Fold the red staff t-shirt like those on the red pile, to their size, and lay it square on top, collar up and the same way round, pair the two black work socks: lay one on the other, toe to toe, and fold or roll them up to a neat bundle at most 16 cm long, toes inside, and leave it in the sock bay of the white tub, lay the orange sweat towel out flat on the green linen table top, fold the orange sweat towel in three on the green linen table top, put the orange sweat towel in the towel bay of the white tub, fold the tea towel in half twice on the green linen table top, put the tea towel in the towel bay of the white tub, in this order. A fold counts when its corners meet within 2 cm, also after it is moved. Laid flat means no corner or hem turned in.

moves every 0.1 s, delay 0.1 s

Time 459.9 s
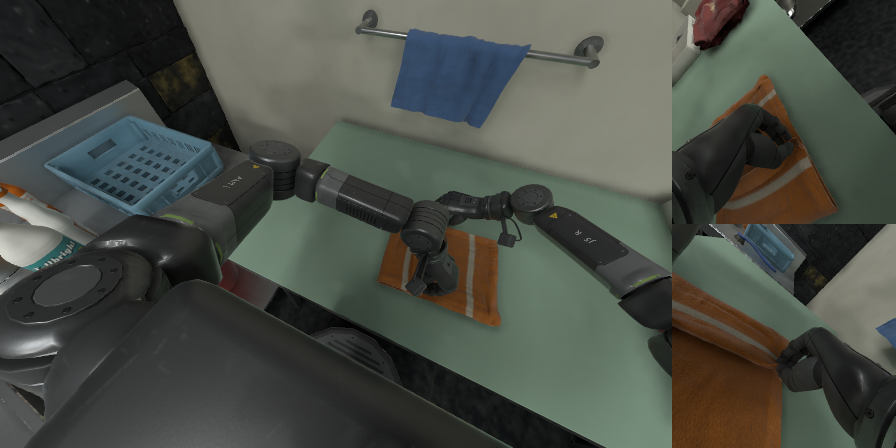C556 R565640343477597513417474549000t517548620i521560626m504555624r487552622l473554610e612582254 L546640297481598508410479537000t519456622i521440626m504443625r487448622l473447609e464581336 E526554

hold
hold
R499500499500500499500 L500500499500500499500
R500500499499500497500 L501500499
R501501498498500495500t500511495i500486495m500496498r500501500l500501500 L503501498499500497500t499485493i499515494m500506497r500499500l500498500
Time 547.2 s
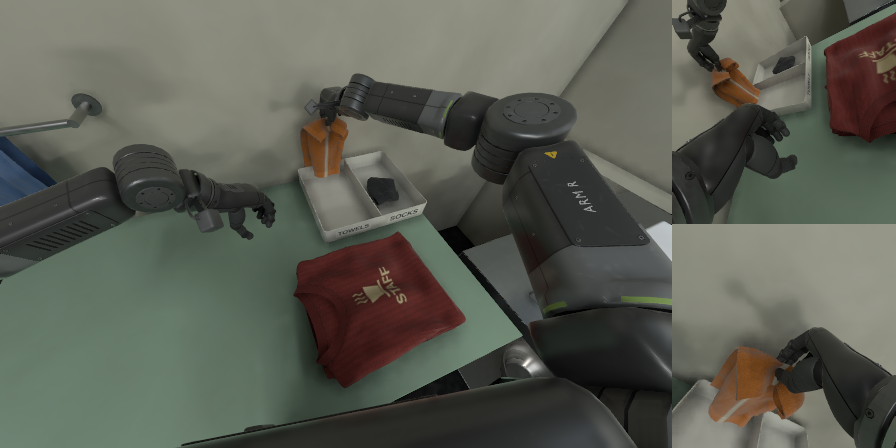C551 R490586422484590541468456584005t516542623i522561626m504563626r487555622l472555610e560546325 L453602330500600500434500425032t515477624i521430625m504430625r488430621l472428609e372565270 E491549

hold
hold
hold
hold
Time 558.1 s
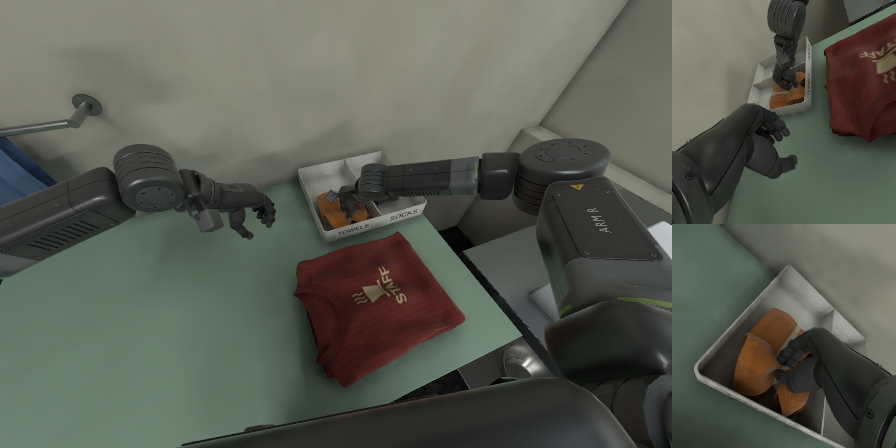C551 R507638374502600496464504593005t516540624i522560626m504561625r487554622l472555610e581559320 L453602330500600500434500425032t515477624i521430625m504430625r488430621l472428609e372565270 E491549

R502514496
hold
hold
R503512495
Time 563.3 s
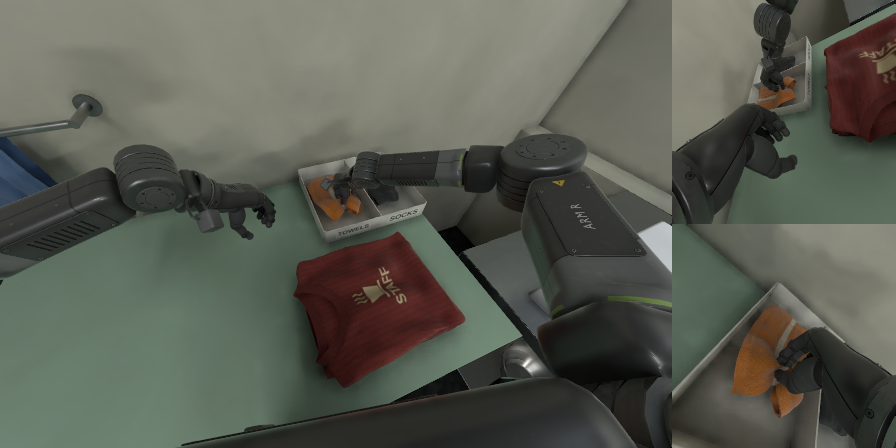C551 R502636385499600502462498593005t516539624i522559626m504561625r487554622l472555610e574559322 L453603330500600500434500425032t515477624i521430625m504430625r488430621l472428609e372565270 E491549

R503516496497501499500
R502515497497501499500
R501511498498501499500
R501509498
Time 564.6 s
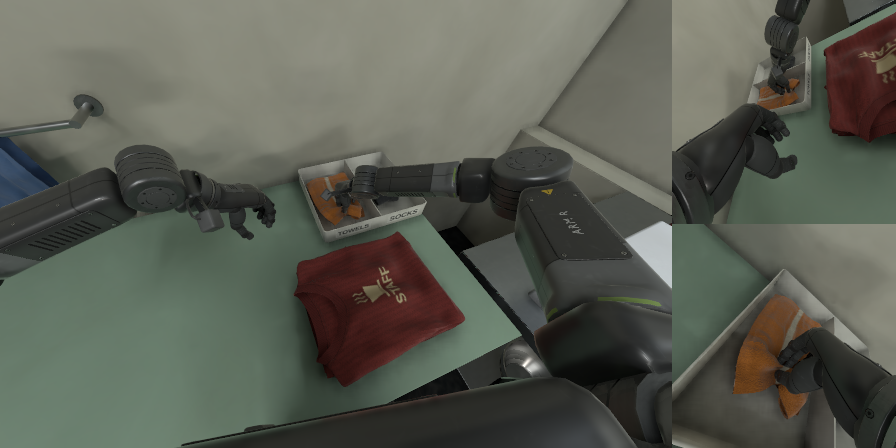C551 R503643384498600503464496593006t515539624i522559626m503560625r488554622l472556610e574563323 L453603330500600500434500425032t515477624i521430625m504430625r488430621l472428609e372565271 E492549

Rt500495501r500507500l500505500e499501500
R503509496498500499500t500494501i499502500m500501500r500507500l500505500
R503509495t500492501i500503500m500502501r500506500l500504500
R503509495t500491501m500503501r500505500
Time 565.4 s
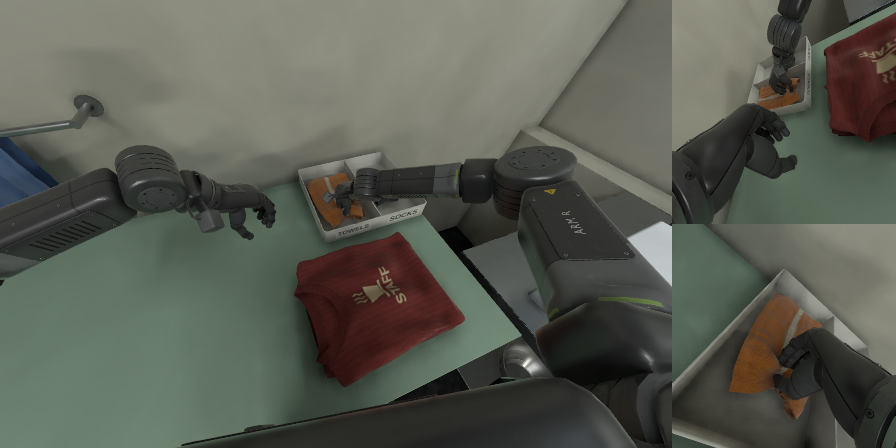C551 R503643383499600503464497593020t515530623i521565625m504565625r488567621l473566610e575563323 L453603330500600500434500425032t515477624i521430625m504430625r488430621l472428609e372565270 E491549

R503508495t500487501i500507500m501507501r500505501l500504500
R503508495t500487501i499508500m501508501r500506500l500505500
R503508495498500499500t500488501i499507501r500505500
R503508495t500486501i499508501m500508501r500505500l500504500
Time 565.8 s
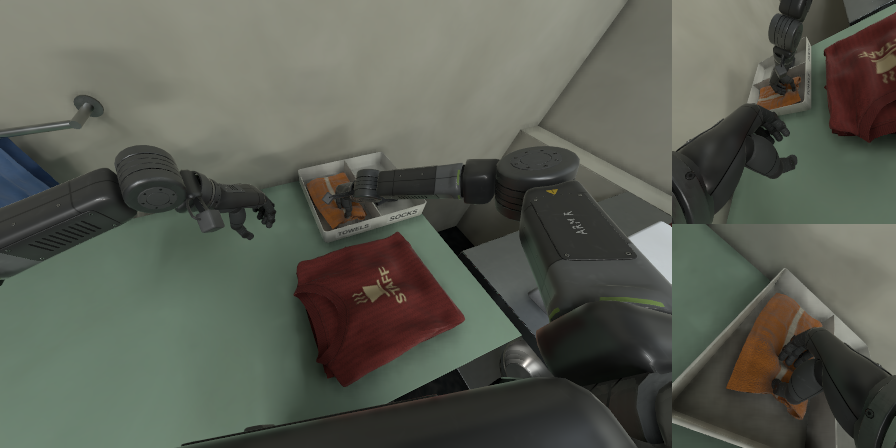C551 R504643382499600503464497593031t515524623i521570624m504570625r488572622l473571610e576563322 L453603330500600500434500425032t515477624i521430625m504430625r488430621l472428609e372565271 E491549

R503508495i500507501m500507501r500504500
R504508495t501485501i500509500m500508501r500505500l500504500
R504508495t501485501m500507501
R504508494t501483501i500509500m500508501r500504500l500504500
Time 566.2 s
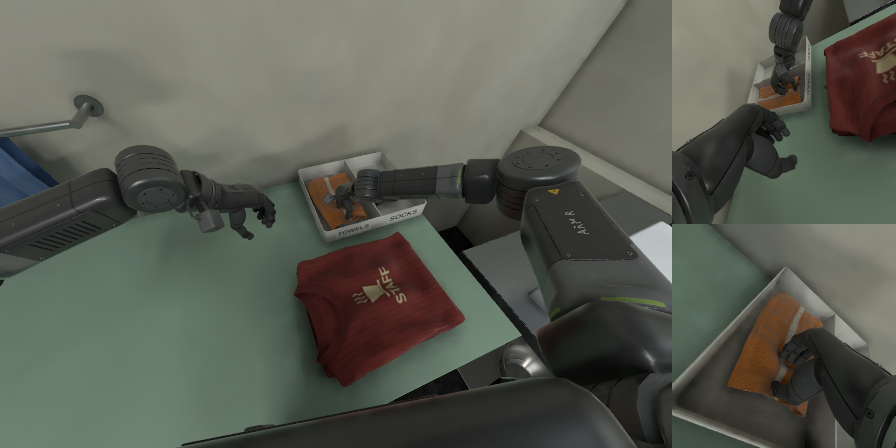C551 R504643381499600502464498593041t515520623i521575625m504576624r488578621l473576610e576563322 L453603330500600500434500425032t515477624i521430625m504430625r488430621l472428609e372565270 E491549

Ri500508501
R503508495t501485501m500506502
Rt500502500i500500501m500502501r500496500l500497500
R503507497t500515498i500494500m500497500r500493500
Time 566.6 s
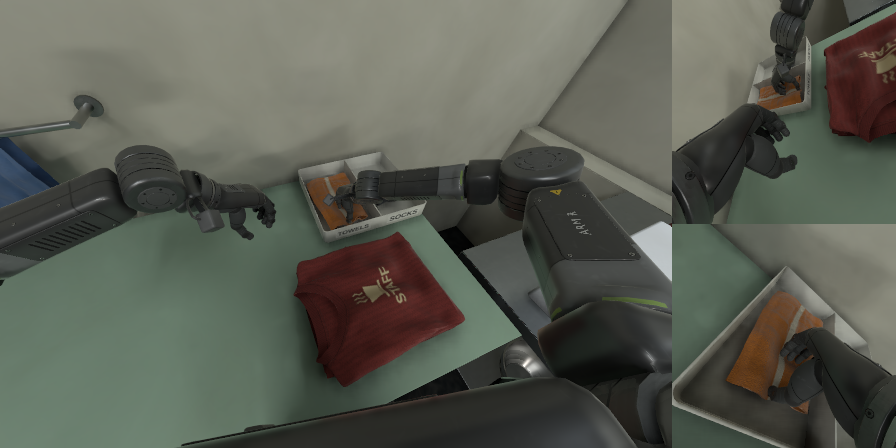C551 R504643380499600502464498593052t515512624i520579625m504579625r488581621l473579610e577563322 L453603330500600500434500425032t515477624i521430625m504430625r488430621l472428609e372565271 E491549

R502504497t501529495i500488499m500493499r500493500
R502500497t502531492i500484497m500491499
R502497497t501517496i500488498r500496500l500497500
R501493498t500503500i500493499m500495500r500494500l500494500
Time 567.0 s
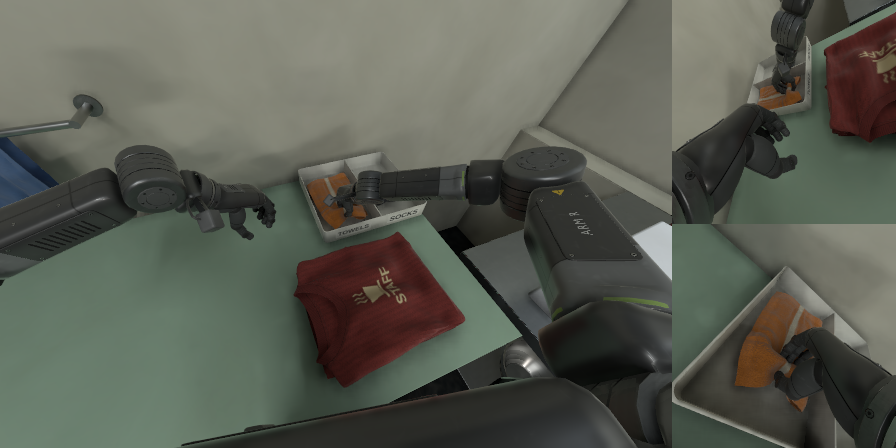C551 R505643380499600502464498593018t517539620i521570624m504573624r488574621l472576610e578563321 L453603330500600500434500425032t515477624i521430625m504430625r488430621l472428609e372565270 E491549

R500486499500500500500t499496502i500496500r500494500l500494500
R500479501501500501500t499494503i500498501m500498501r500495500l500495500
R500475502502500501500t499495502r500497500
R500475502t500496501r500497500l500497500e502485500
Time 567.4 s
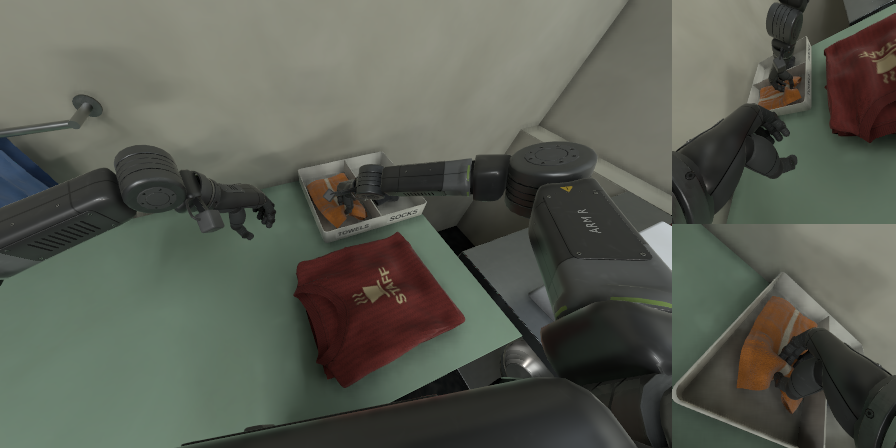C551 R505638380499600502464498593021t516533623i521568625m504570625r488567621l472569610e579560321 L453603330500600500434500425032t515477624i521430625m504430625r488430621l472428609e372565270 E491549

R499475502502499500500m500499501r500497500l500497500
R499476501502500501500t500498501m500499500
R499481500t499492501i500503500m500501500r500506500l500506499
R500487500501500501500t499487501i500509500m500507500r500510500l501510500
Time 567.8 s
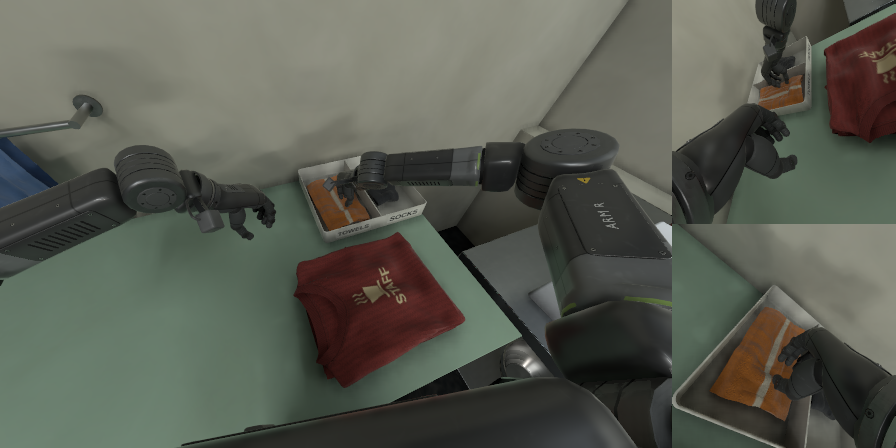C551 R504629381498600505464495593023t515530624i521567625m504569625r488564621l472566610e580555321 L453603330500600500434500425032t515477624i521430625m504430625r488430621l472428609e372565270 E491549

Rm500508500r500511500l500511500
Rt500493500r500508500l500507500
hold
hold
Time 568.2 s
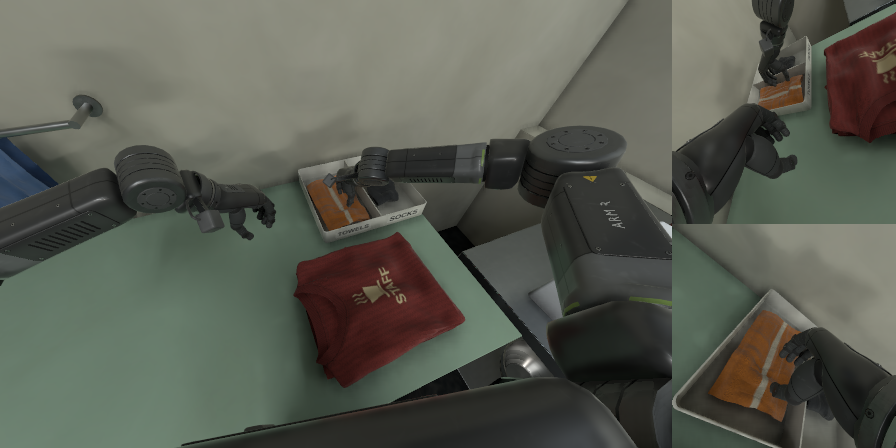C551 R504627381497600505464494593044t515518624i521576625m504577625r488577621l472578609e581554320 L453603330500600500434500425032t515477624i521430625m504430625r488430621l472428609e372565270 E491549

hold
R502498503
R505497507500501499500
R509496515500503499500
R513495521500504500500
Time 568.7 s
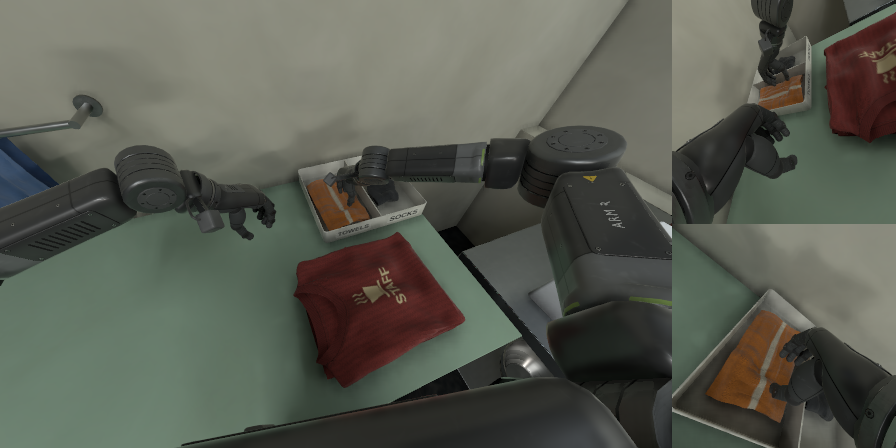C551 R505627382498600505464494593045t515517624i521576625m504577625r488577621l472579609e581554320 L453603330500600500434500425032t515477624i521430625m504430625r488430621l472428609e372565270 E491549

R516495527500504500500
R518494529499504500500e493497503
R518494530499505499500
R518493531500505499500
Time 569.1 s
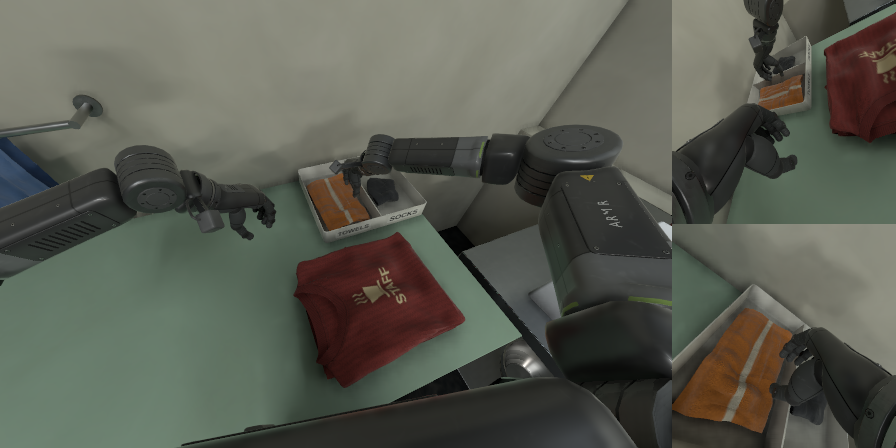C551 R510625392498600504469496595045t515517624i521576625m504577625r488577621l472579609e579554321 L453603330500600500434500425032t515477624i521430625m504430625r488430621l472428609e372565270 E491549

R517494529500505499500
R516495526500504500500
R512495519500503500500
R508497512500502500500
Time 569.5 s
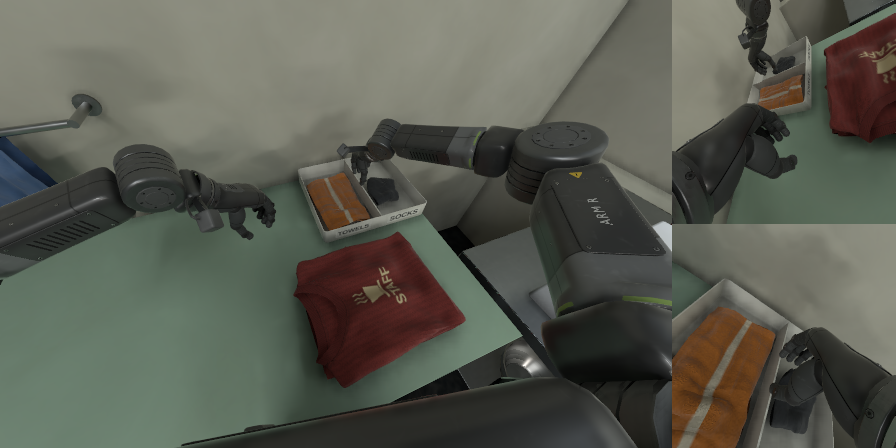C551 R516623402500600503474497597045t515517624i521576625m504577625r488577621l472579609e576554322 L453602330500600500434500425032t515477624i521430625m504430625r488430621l472428609e372565270 E491549

R504498505
hold
hold
hold
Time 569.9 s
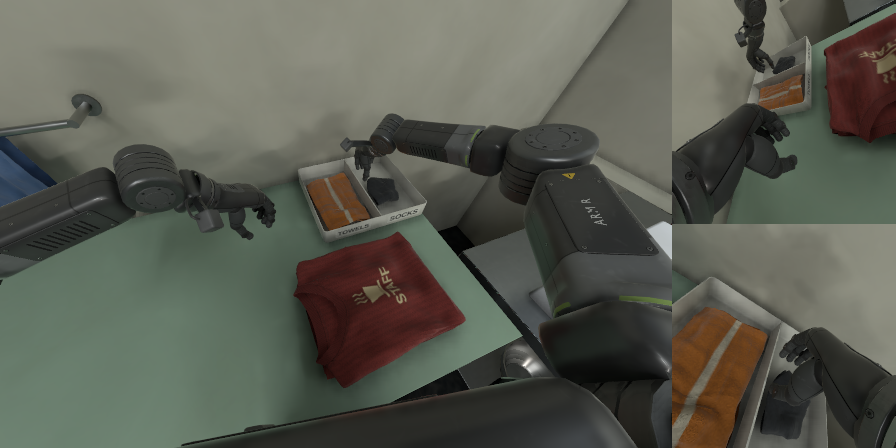C551 R519622407500600503477497597045t515517624i521576625m504577625r488577621l472579609e574555323 L453602330500600500434500425032t515477624i521430625m504430625r488430621l472428609e372565270 E491549

B500500501
B502496511
B504490528
B506485545
B507483552
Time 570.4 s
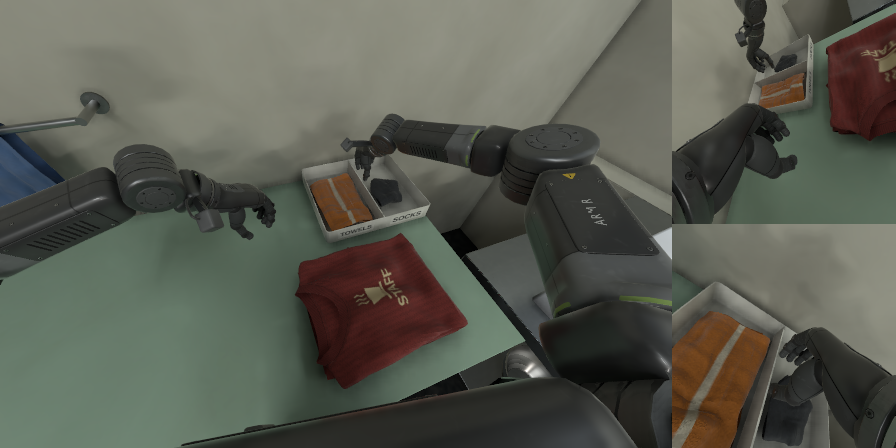C551 R519622407500600503477497597045t515517624i521576625m504577625r488577621l472579609e575555323 L453602330500600500434500425032t515477624i521430625m504430625r488430621l472428609e372565270 E492549

B507485547
B505489532
R499498498
hold
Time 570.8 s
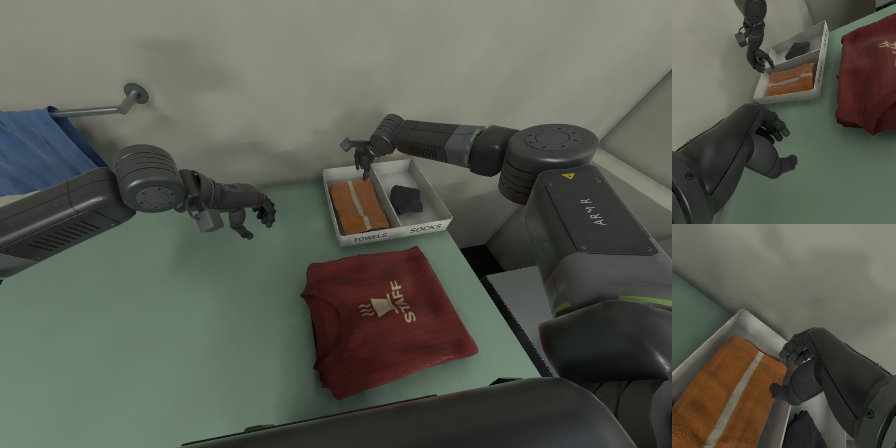C551 R518623406499600503477497597045t515517624i521576625m504577625r488578621l472579609e573555322 L453602330500600500434500425032t515477624i521430625m504430625r488430621l472428609e371565269 E491549

hold
hold
hold
hold
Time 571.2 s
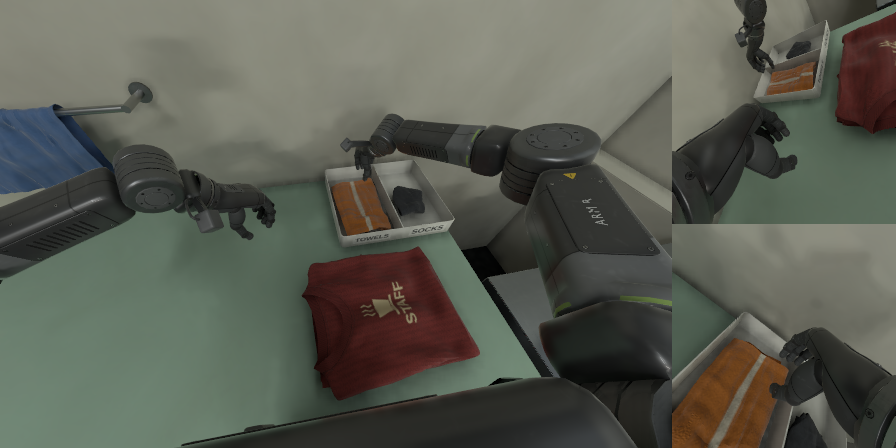C551 R519622406500600503477497597045t515517624i521576625m504577625r488578621l472579609e575554323 L453602330500600500434500425032t515477624i521430625m504430625r488430621l472428609e372565270 E492549

hold
hold
hold
R501496501501499500500 L506499502500499500500r500499500
R502492503501498500500r500499500 L514499506500497500500t500501500i500499500m500498500r500498500l500498500
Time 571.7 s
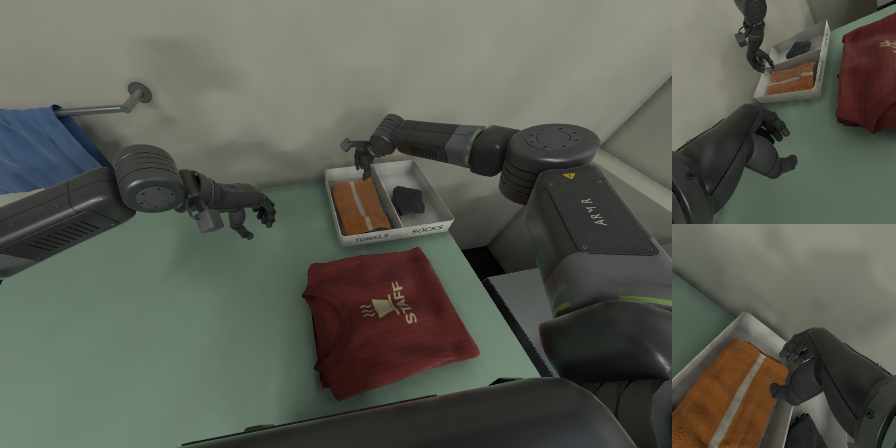C551 R519622406500600503477497597045t515517624i521576625m504577625r488578621l472579609e574555322 L453602330500600500434500425032t515477624i521430625m504430625r488430621l472428609e372565270 E491549

R504487507502497501500 L528500513500495500500
R505483509503496501500 L539502518500493500500t500503500i500497500m500497500r500497500l500497500
R505481511504495502500 L548504523500491500500i500498500r500498500
R505481511504495502500t500501500 L551506524500489500500t500503500i500497500m500498500r500498500l500498500
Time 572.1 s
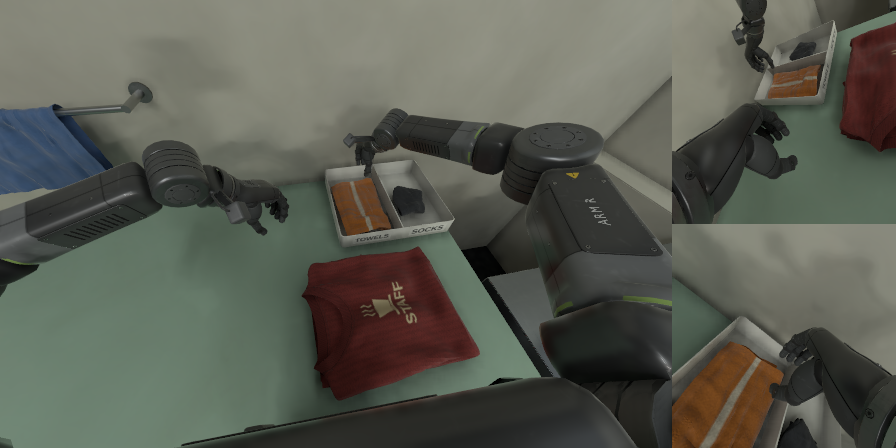C551 R520619408499600505474495596045t515517624i521576625m504577625r488577621l472579609e575554322 L460603334500600500437500422034t515477624i521429625m504428625r488428622l472426609e379566279 E491549

R504485508503496501500m500499500 L551508525501489500500r500498500l500498500
R503488505502497500500 L550510525501489500500t500503500i500498500m500498500r500497500l500497500e549504536
R501493502501498500500 L547512524501489500500i500498500m500498500
R500496500 L544512524501489500500t500503500i500498500m500497500r500498500l500498500
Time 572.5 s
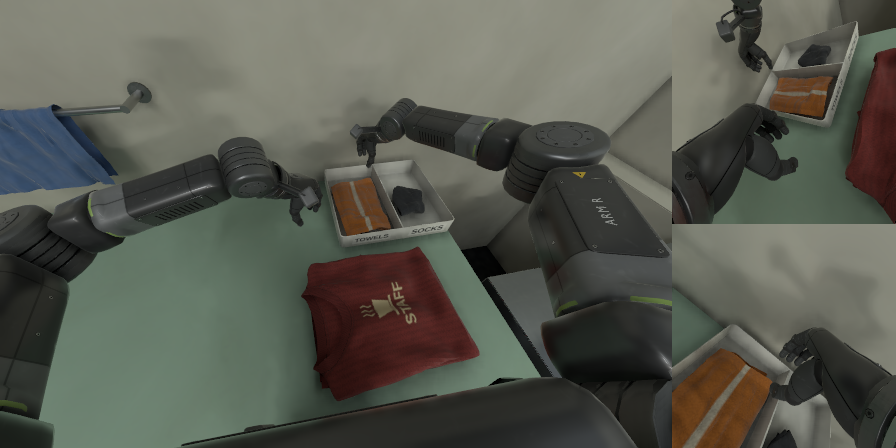C551 R521613413497600509468490594044t515518624i521576625m504576625r488577621l472579609e575553322 L481606344500600500450500413040t515481624i521425625m504426625r487425622l472423610e396568294 E491549

L542514523500489500500i500498500
L540516523500489500500r500499500
L538521523501490500500
L536526523502490500500
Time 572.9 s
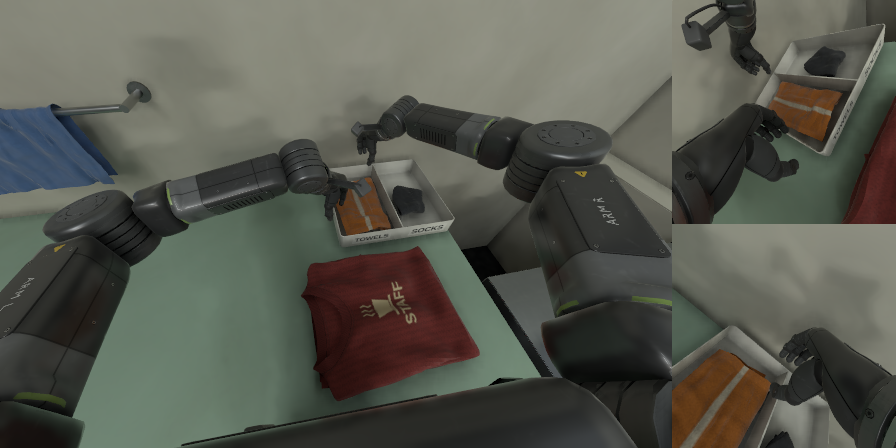C551 R521612413497599510467490594044t515518624i521576625m504576625r488577621l472579609e575553322 L498612354500600499464499407045t515483624i521423625m504423625r487423622l472421610e415571303 E491549

L534533522502491499500e545514505
L532538522502491499500e545515502
L528541521502491499500e544518498
L524539518502492500500e542518496
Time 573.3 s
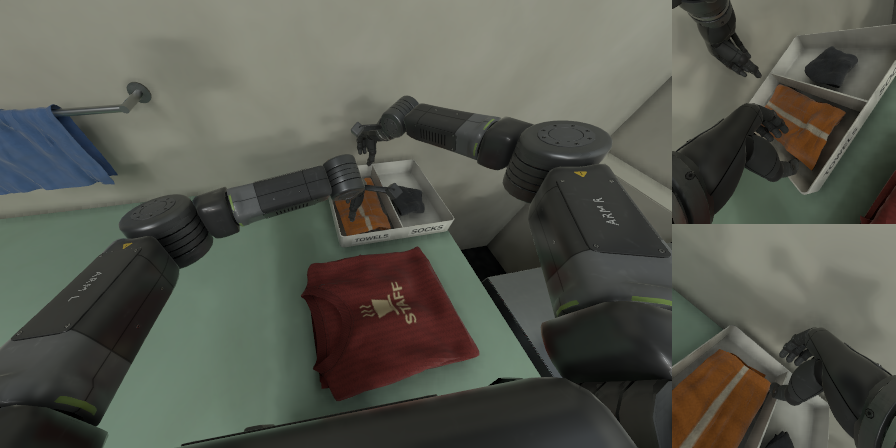C551 R521612413497599510467490594044t515518624i521576625m504576625r488577621l472579609e575553322 L512624363500600501476501403046t515484624i521423625m504423625r487422622l472421610e433576306 E491549

L517531513502494500500e532514495
L510521508502496500500e522508496
L503515503
L500513500
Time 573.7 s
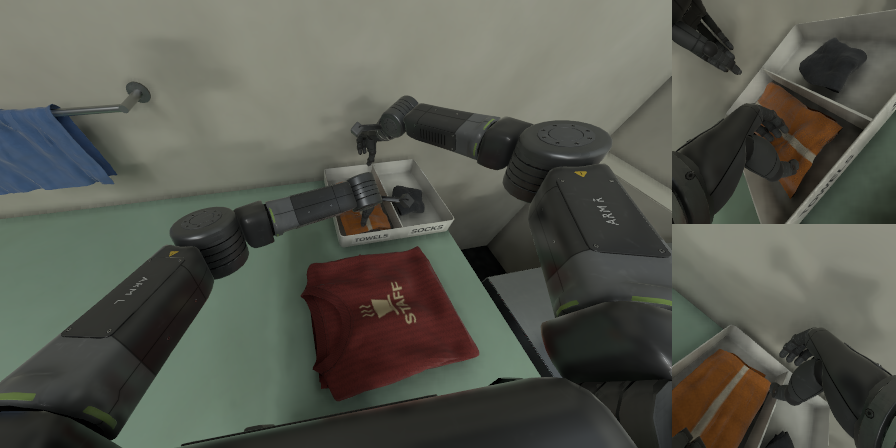C551 R521612413497599510467490594044t515518624i521576625m504576625r488577621l472579609e575553322 L519636369500600502484502401046t515484624i521423625m504423625r487422622l472421610e446581304 E491549

L499513499
L499511499
L499507499
L499505499t500498500i500502500m500502500r500502500l500501500
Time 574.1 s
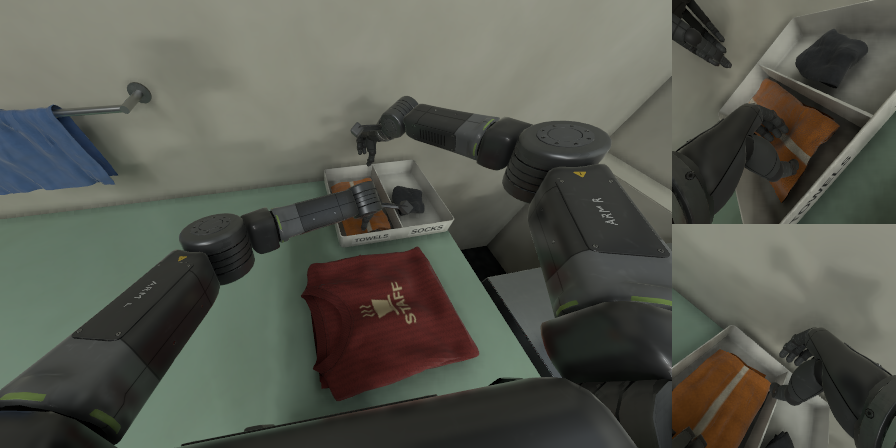C551 R521612413497599510467490594044t515518624i521576625m504576625r488577621l472579609e575553322 L520642370500600503485503401045t515484624i521423625m504423625r487422622l472421610e448583303 E492549

L499503500t500493499i500503500m500501500r500505500l500505500
L499502501t501486498i500506500m500503500r500505500
L499502501t502476495i500511498m500506499r500504500l500504500
L499502501t503474492i499515497m500508498r500504500l500503500
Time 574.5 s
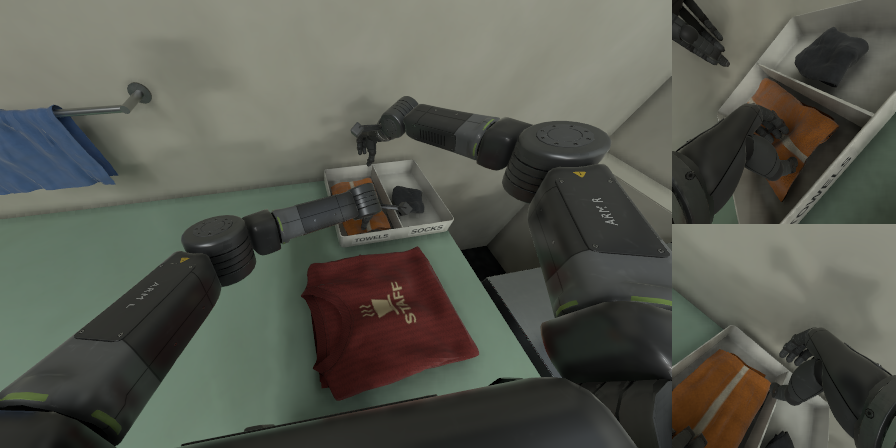C551 R521612413497599510467490594044t515518624i521576625m504576625r488577621l472579609e575553322 L520643370500600503485503401040t515480624i521425625m504424625r487426622l472424610e448584303 E491549

L499502501500500500500t502480494i499514497m500508499r500505500l500505500
L499501500t501490497i500510498m500506499r500506500l500506500
L499501500t500494499m500505500
L499501501500500499500t500495499i500508499r500505500l500504500
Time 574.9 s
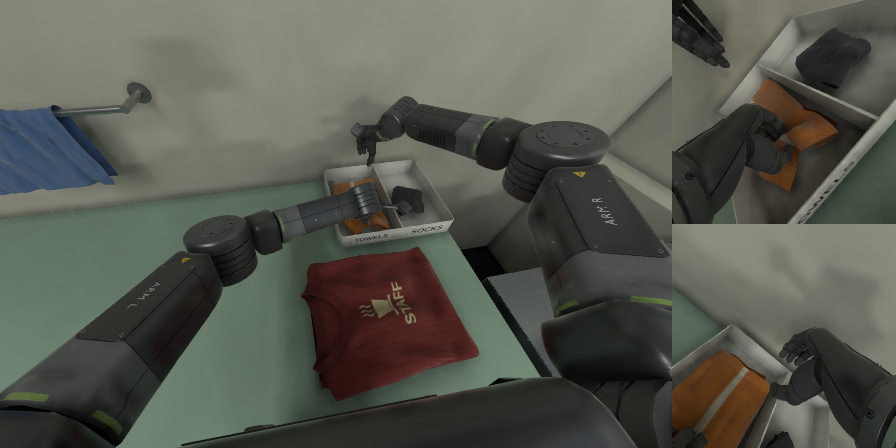C551 R521612413497599510467490594044t515518624i521576625m504576625r488577621l472579609e575553322 L520643371500600504485504401013t517461620i521433624m504432624r487432622l472430610e449584303 E491549

Lt500496499i500507499
L499502501t500492497i500508498m500504499r500504500l501503500
L499502501501500500500t500490497i500509498m500505500
L500502501t500486495i499511497m500505499
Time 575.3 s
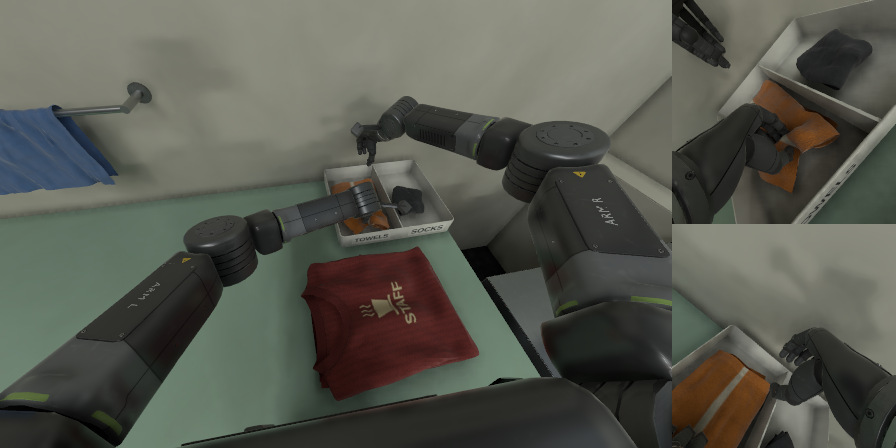C551 R521612413497599510467490594044t515518624i521576625m504576625r488577621l472579609e575553322 L520643372501600504485504401012t517462621i521435625m504434624r487436622l472435610e449584303 E491549

L500502501t501482493i499513496m500506498r500502500l500501500
L499502502t501481492i499514496m500507498r500502500l500502500
L499501502501500500500t501481492
Lt501481492r500502500l500502500
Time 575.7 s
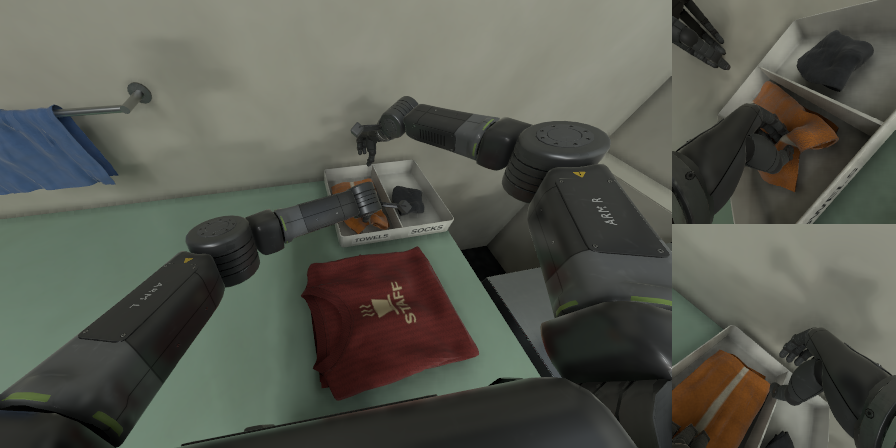C551 R521612413497599510467490594044t515518624i521576625m504576625r488577621l472579609e575553322 L521643373501600505485505401010t517461621i521436625m504436624r487438622l473436610e450584303 E491549

L499502501502500500500t501480491i500515495m501507498r500503500l500502500
L498502501t501479491
L498502501502500499500i500516495
L498502501l500501500
